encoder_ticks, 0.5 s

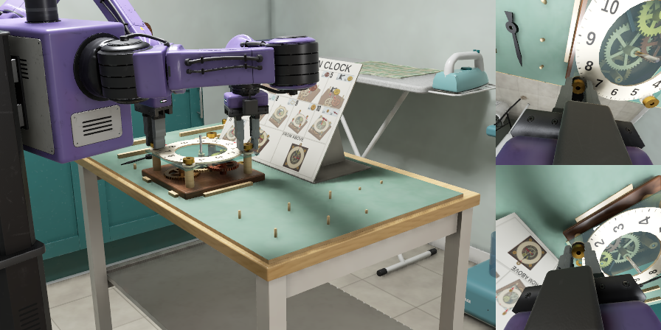R joints 93 52 83 116 -58 -103 -143, 444 -171 99, 0 0 -100, -86 51 0, 24. L joints 137 9 52 126 -43 -54 95, 318 17 99, 0 0 -100, -11 -99 0, 24. Torso joints 752. Base. Camera -593 -1187 501, 68 67 -30, 69 -72 -2
3108,2641,2995,3371,1387,875,422,24,3611,2146,2639,3483,1562,1438,3127,24,752,0,0,2048

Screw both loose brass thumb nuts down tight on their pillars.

3205,2629,2887,3369,1398,949,1221,18,3465,2241,2734,3483,1455,1277,2569,18,753,0,0,2048
